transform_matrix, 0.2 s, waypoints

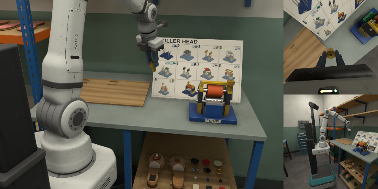R 556 -67 208, 30 -3 -95, -37 -92 -9, 29. Base. Camera -446 -480 547, 83 38 -41, 42 -91 1
matrix: 0.877 -0.372 0.304 0.556 -0.381 -0.924 -0.032 -0.067 0.293 -0.087 -0.952 0.208; gripper: 0.029
base: 0.000 0.000 0.000

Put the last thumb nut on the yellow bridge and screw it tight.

matrix: 0.967 -0.076 0.245 0.580 -0.062 -0.996 -0.062 -0.166 0.249 0.044 -0.968 0.228; gripper: 0.000
